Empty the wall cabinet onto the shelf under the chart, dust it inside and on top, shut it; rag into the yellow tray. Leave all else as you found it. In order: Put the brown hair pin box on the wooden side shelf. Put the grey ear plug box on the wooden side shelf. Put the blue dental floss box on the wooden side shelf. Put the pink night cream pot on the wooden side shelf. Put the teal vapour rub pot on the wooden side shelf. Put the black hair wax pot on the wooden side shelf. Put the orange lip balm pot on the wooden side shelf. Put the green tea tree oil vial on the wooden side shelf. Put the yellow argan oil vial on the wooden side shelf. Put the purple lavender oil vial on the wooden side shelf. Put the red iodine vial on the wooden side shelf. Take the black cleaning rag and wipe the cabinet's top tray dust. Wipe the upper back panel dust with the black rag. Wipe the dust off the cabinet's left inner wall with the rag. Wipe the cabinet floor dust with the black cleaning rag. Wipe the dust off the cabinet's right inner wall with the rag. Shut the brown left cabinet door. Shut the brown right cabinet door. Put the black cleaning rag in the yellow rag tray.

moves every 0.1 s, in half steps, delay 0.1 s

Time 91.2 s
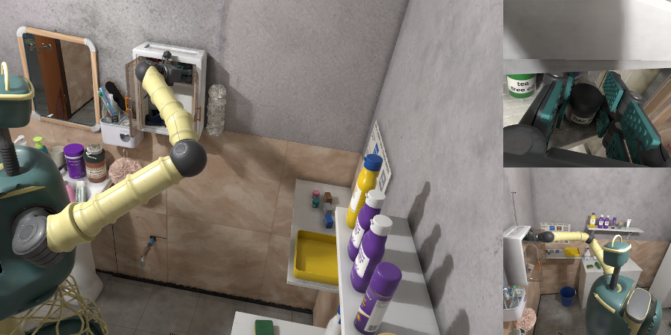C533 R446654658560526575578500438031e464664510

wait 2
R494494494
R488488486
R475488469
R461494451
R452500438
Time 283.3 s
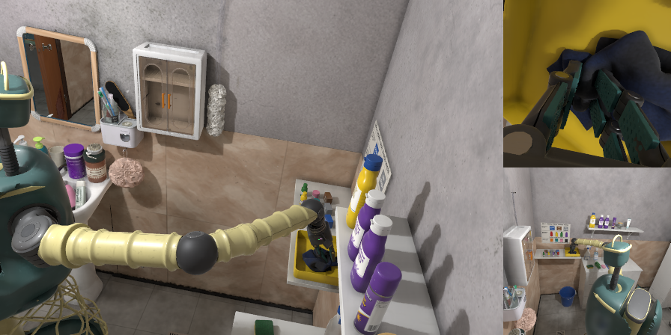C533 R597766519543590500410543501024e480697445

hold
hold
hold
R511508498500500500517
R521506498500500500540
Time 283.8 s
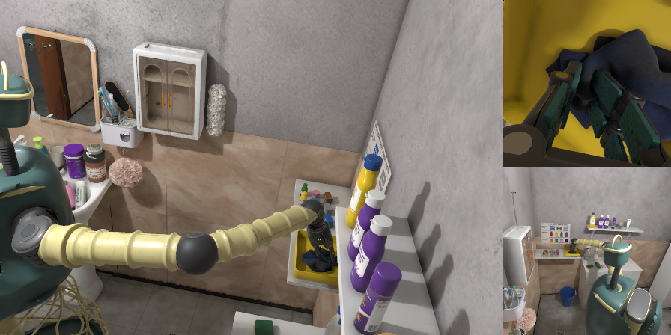C533 R597766519543590500410543501024e480697445

R526504500500500500540
R529504500499500498540
R531504499499500498540
R529504500500500500540
R526504500500500500540
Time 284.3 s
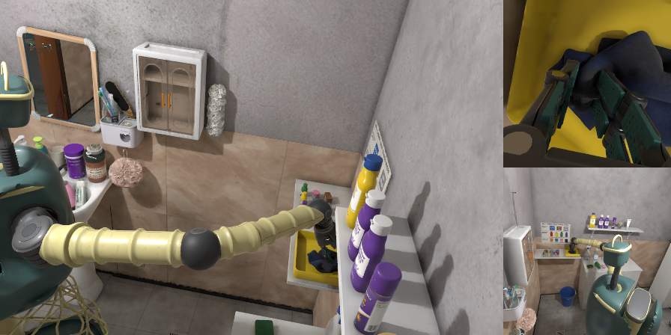C533 R604765519543590499410543501039e482699450

R522502500500500500540
R513480501501500497536
R500458500499500498520
R483430499
R472414501
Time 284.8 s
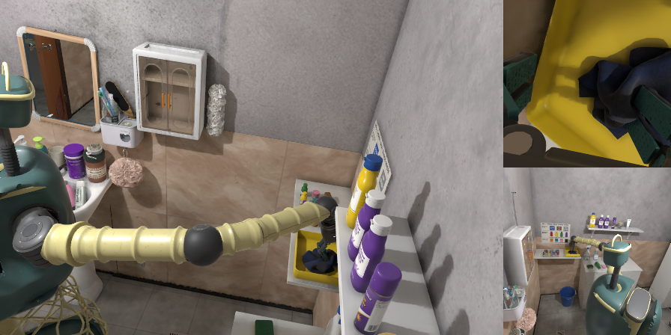C533 R608759518543590499410543501107e482699454

R465406501
R461406502500500500504
R462414501
R467424500
R475444502
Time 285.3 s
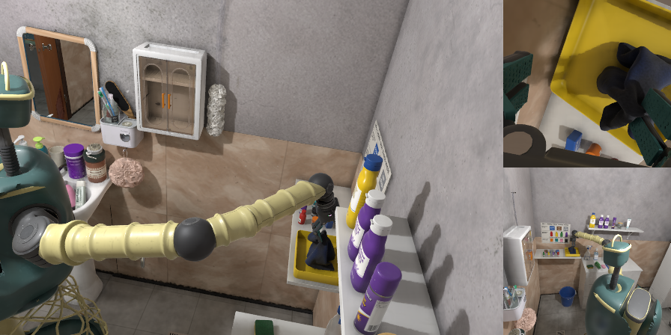C533 R599735518544590499410544502112e477687448

R485466503
R493486500
hold
hold
hold
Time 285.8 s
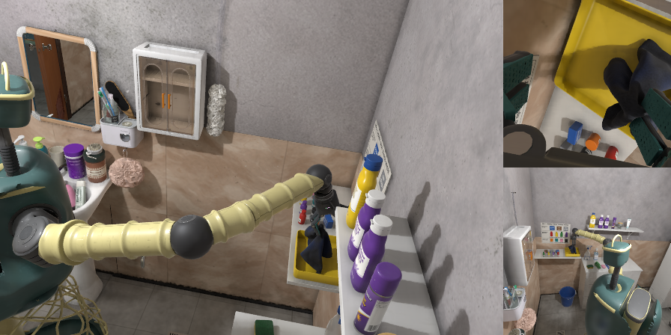C533 R596729518543590499410543502112e476684446

hold
hold
R498498501
R498498504
hold
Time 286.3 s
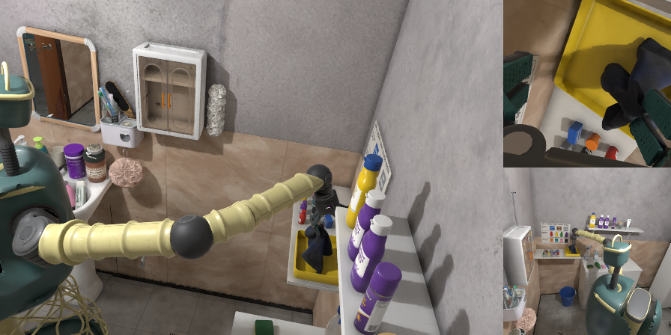C533 R596729519543590499410543502112e476684446

hold
hold
hold
hold
hold
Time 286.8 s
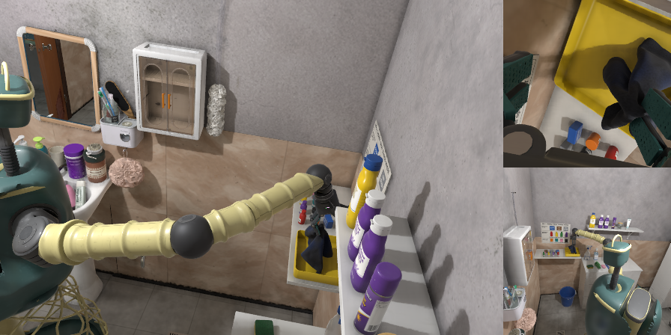C533 R596729519543590499410543502112e476683446

hold
hold
hold
hold
hold
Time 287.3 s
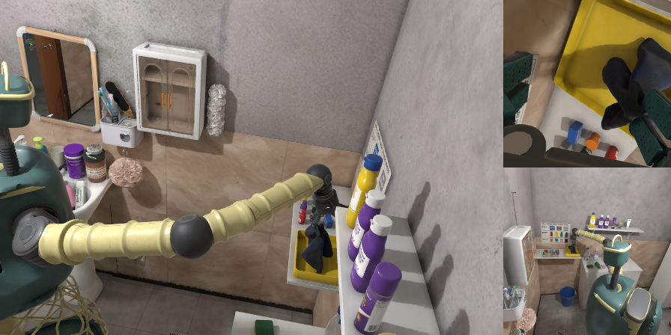C533 R596729519543590499410543502112e476683446

hold
hold
hold
hold
hold
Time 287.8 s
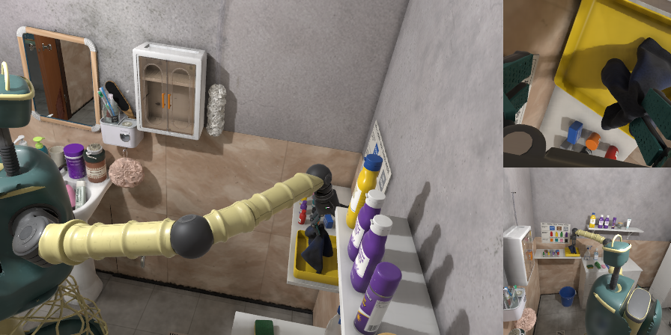C533 R596729519543590499410543502112e476683446

hold
hold
hold
hold
hold
hold
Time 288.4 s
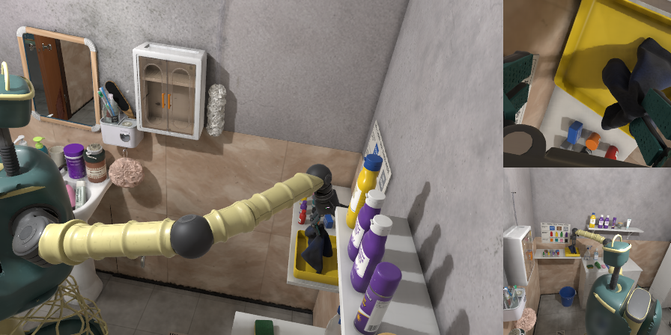C533 R596729519543590499410543502112e476684446

hold
hold
hold
R497496499497494499500
R496496501494488499492
R494498502493482500500
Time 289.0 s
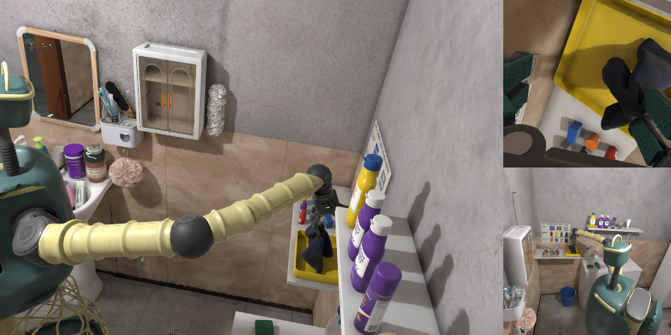C533 R596729519544590499410544499112e475683446

R494498502488476500484
R494498502486472500500
R492496503484468501492
R491496501484466501500
R491498501483466499491
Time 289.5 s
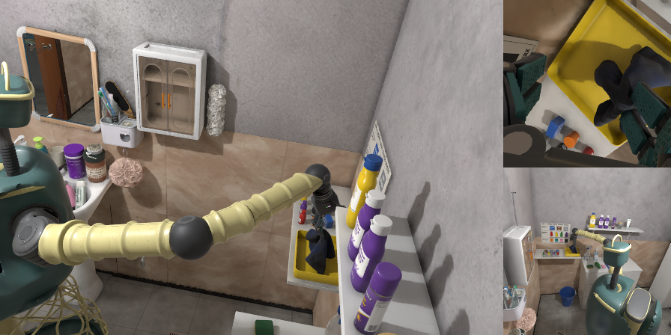C533 R595729519543590500413542473089e475683445

R491498501483466499500
R491496501484466501492
R491496501484466501500
R491498501483468499492
R491498501484468498500
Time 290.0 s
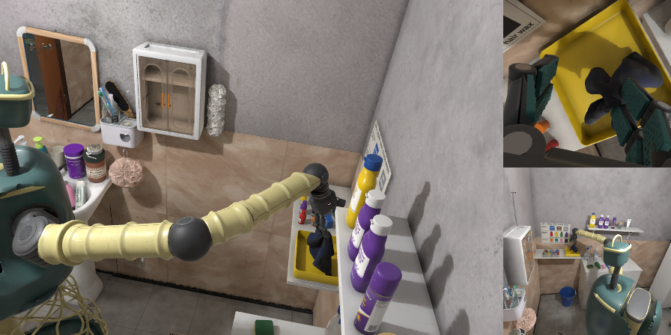C533 R593728519543590500428534440072e475683443

R491496501486466500492
R492496498484466501500
R493496500483466499492
R492496503483466499500
R491496501483466499493
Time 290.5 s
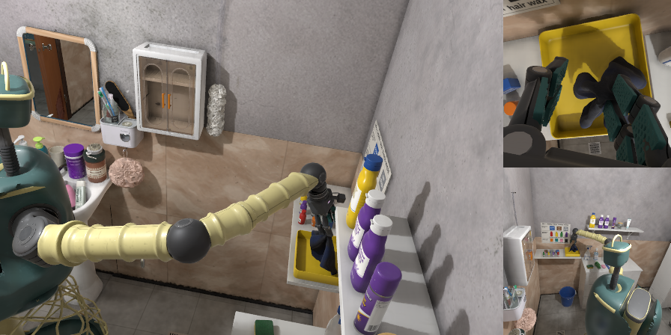C533 R591728519544590500451523416049e474683441

R491498501484466501500e500506493
R491498501484466501494e501508494
R492498503483466499500
R492496503483466499495
R491494501484466501500
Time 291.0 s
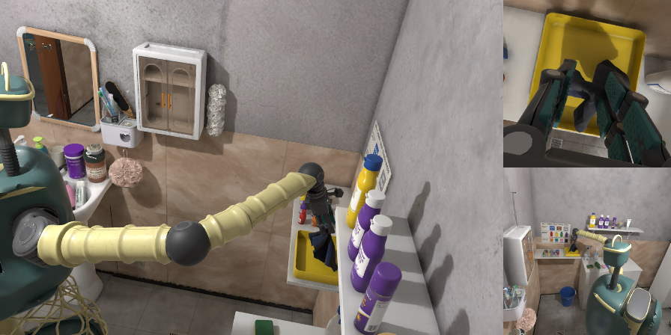C533 R589728519544590500482508402036e474684440

R490496499484468501496
R491498501483468499500
R491498501483466499497
R491496501484466501500
R490496499486466500500
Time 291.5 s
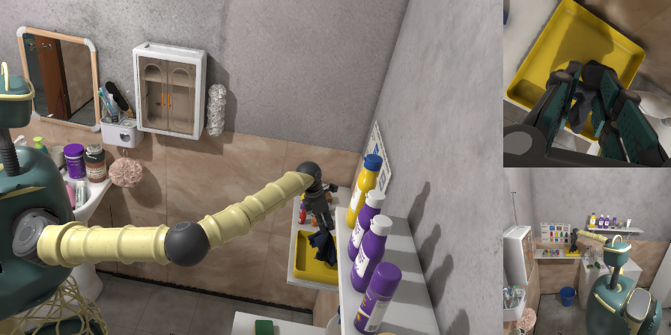C533 R587727519544590499514492401024e473683439

R491496501484466498500
R491498501483466499496
R489498502484466501500
R489496502484466501500
R491494501483466499500
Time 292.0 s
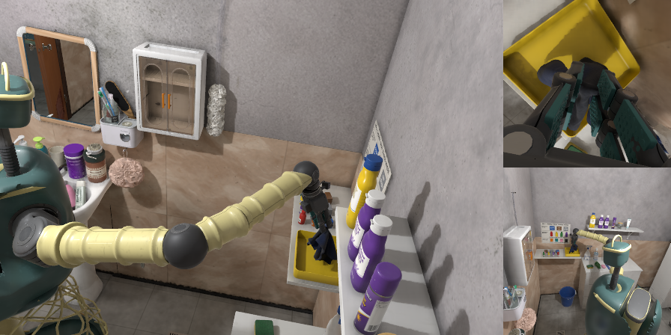C533 R585727519544590500545478413020e473683437

R491496501483466499496
R489496502484468501500
R489496502484468501497
R491498501483466499500
R491498501484468498500
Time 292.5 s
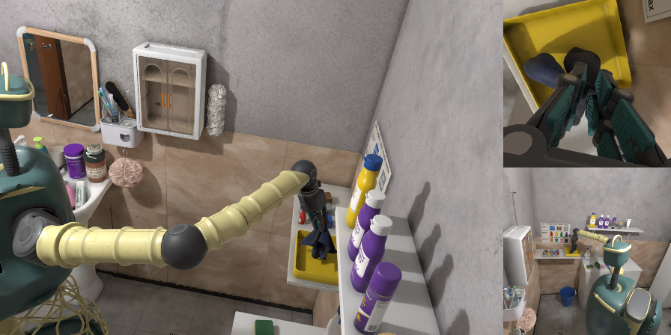C533 R583726519543590500570466437013e472683435

R491500501486470500500
R493504500486470500497
R496510501484468501500
R497518502484468501500
R501532502484468501500
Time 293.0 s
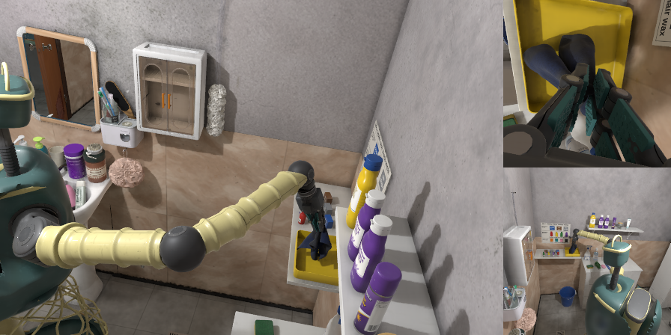C533 R581727519544590500585459466010e471683434

R507548500484466501500
R516568499486470500500
R524582501490478499500
R530584502494488499500
R534582501499496498505
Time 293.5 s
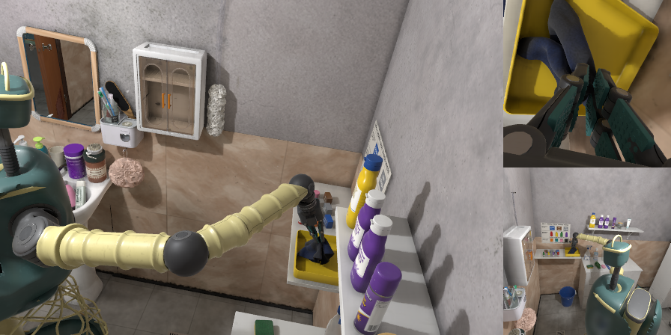C533 R584743519543590500590457497010e474688435

R534574501
R534564501500500500511
R533548502
R530538502
R520528501
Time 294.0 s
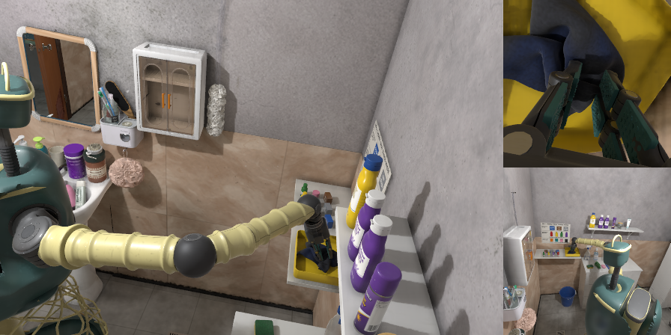C533 R594762519543590499590457499024e479696442

R512526500
hold
R506522498500502500505
hold
R504518499499500498500
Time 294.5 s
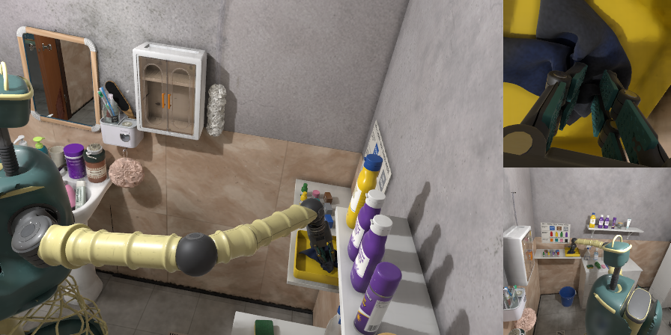C533 R597765519543590500590457499026e480698444

R504514499499500498496
hold
hold
hold
R510506501500500500517
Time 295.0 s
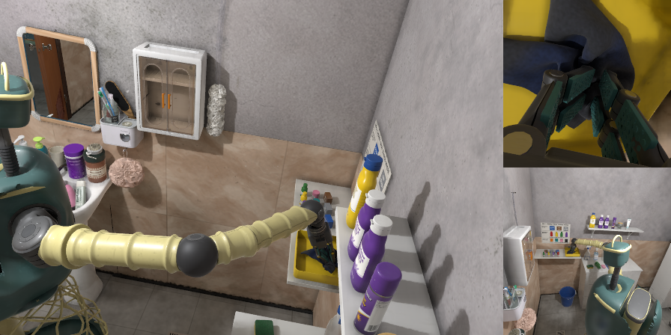C533 R597766519544590500590456499023e480699444

R517502501500500500540
R524502501500502500540
R527504501498502501540
R529504500498500501525
R527504501499500498523
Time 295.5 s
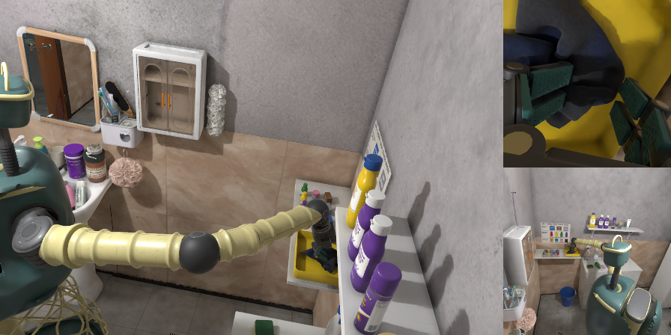C533 R602765519543590500590457498078e481699448

R523500502
R517494501
R510474501
R501454502
R487430502
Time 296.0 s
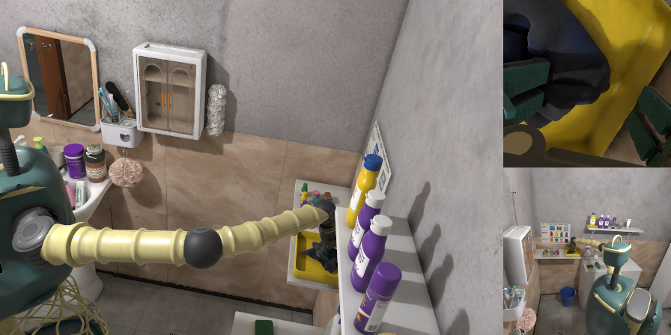C533 R608763519543590500590457499104e482701454

R474416500500500500503
R464406500
R460406500500500500503
R461412502
R467424500e488474482
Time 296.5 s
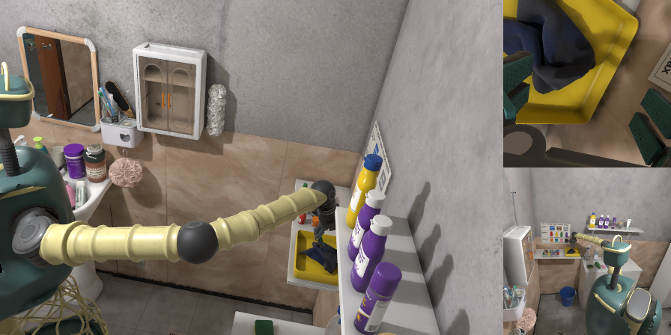C533 R601742519544590500590456499111e479690448

R477446501
R487468502
R494486502
hold
hold
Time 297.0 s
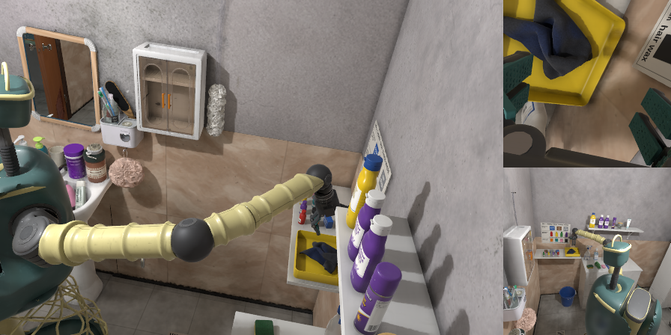C533 R596729519544590500590456499111e476686445

R498498501
hold
hold
hold
hold
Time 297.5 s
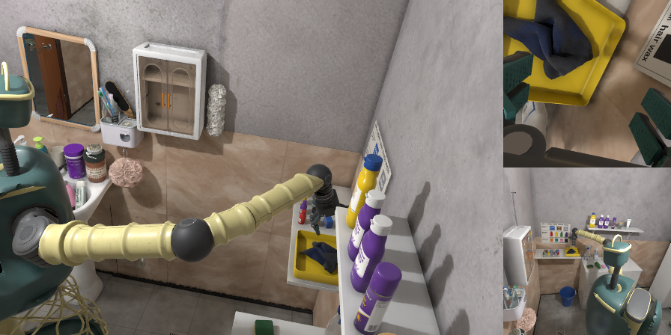C533 R596729519543590500590457499111e476686445

hold
hold
hold
hold
hold
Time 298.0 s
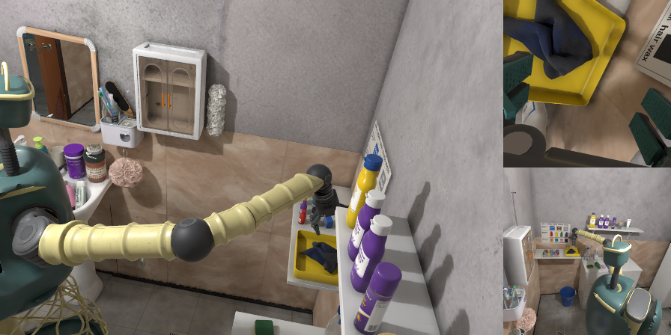C533 R596729519543590500590457499111e476686445

done
